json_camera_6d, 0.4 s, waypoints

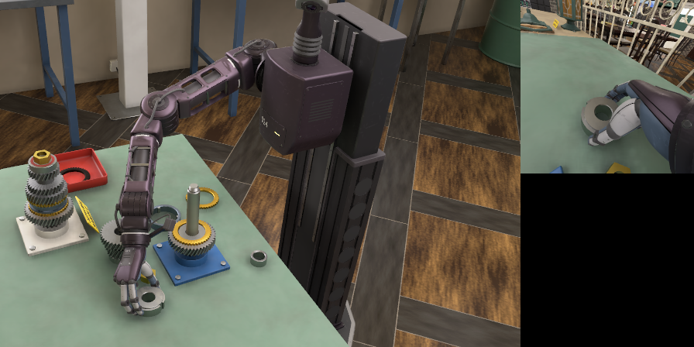R -244 271 1267, 32 88 35, -41 46 -79, 63, tips 12 0 106, 20 75 106, 5 75 105, -8 34 49, -18 33 44. Base. Camera 992, 10 -81 -58
{"arm": {"position": [-0.244, 0.271, 1.267], "rotation": [0.853, -0.106, -0.511, -0.414, 0.458, -0.786], "gripper": 0.063, "thumb": [0.012, 0.000, 0.106], "index": [0.020, 0.075, 0.106], "middle": [0.005, 0.075, 0.105], "ring": [-0.008, 0.034, 0.049], "little": [-0.018, 0.033, 0.044]}, "base": [0.000, 0.000, 0.000]}

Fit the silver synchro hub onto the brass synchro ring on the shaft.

{"arm": {"position": [-0.243, 0.268, 1.264], "rotation": [0.854, -0.101, -0.510, -0.415, 0.460, -0.785], "gripper": 0.048, "thumb": [0.017, 0.044, 0.099], "index": [0.018, 0.052, 0.103], "middle": [0.005, 0.054, 0.101], "ring": [-0.008, 0.035, 0.048], "little": [-0.018, 0.035, 0.043]}, "base": [0.000, 0.000, 0.000]}
